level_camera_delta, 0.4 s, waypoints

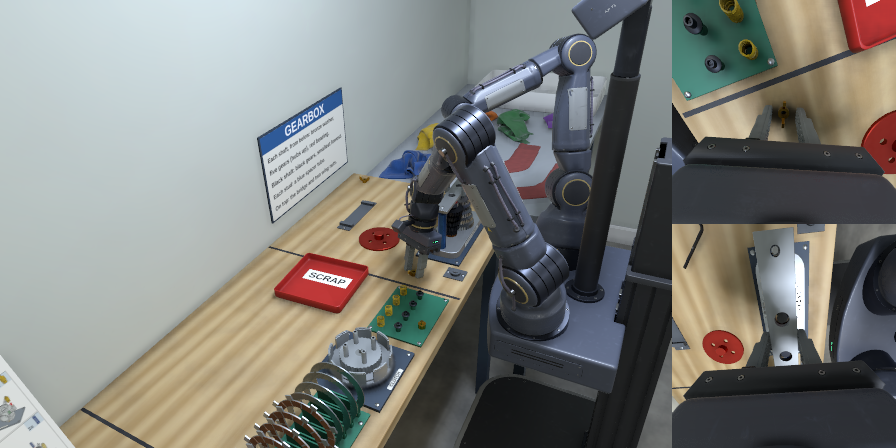R 268 707 1307, 0 100 0, 86 0 -51, 37. L 132 844 1140, -17 98 -12, -57 0 82, 34. Base. Camera 860, -4 52 86, 100 9 0

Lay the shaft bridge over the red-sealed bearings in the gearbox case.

R500510500500500500490 L500500500 B500500500
